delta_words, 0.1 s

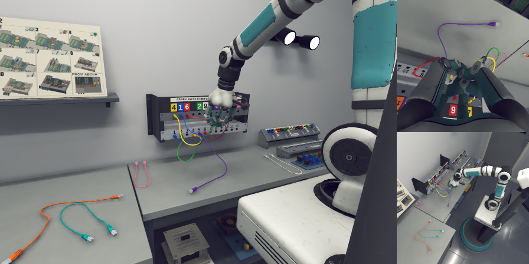R 77 192 786, -13 96 23, -98 -17 14, 10, tips 0 -3 139, -14 4 115, 6 15 140, -12 17 142, 21 7 90. Base. Camera 1308, 0 27 96, 100 -2 0

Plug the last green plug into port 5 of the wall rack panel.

R left 1 up 22 away 8 tipaway 3 ccw 16 tipright 4 close 10t500516485i495502492m499489495r503487494l499499504 B500500500
